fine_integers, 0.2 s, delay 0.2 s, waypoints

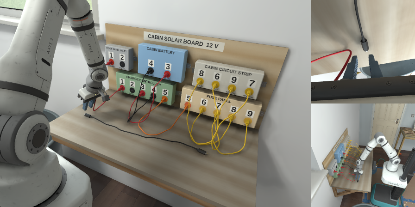R 465 279 55, 0 43 -90, -100 2 1, 24. Camera -70 -435 547, 75 47 -48, 55 -83 6
46530,27946,5535,-19513,20018,4473,2362

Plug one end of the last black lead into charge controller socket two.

45906,27618,4487,-20761,18937,4744,2362
